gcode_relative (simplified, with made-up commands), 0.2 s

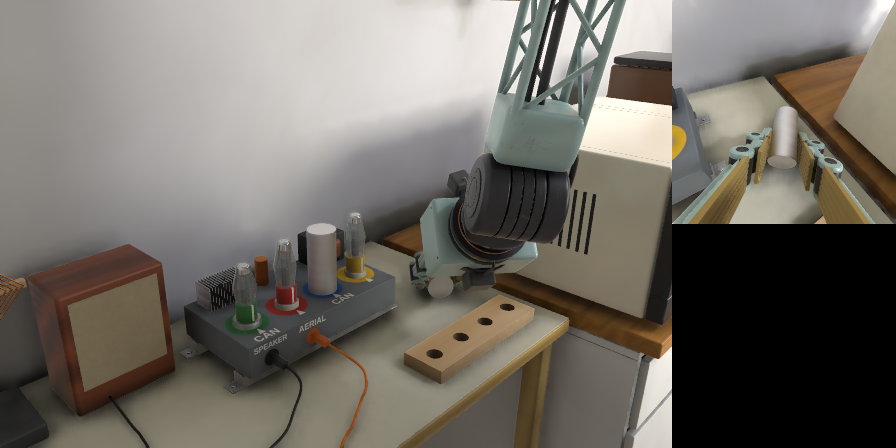R 836 197 31, 61 -47 -64, -61 -79 0, 38. Base. Camera 319 905 469, 67 -64 -38, -69 -72 -1

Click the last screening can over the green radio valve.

G91 G1 X0.0 Y0.0 Z11.0 A0.4 B0.2 C0.0 S30.0
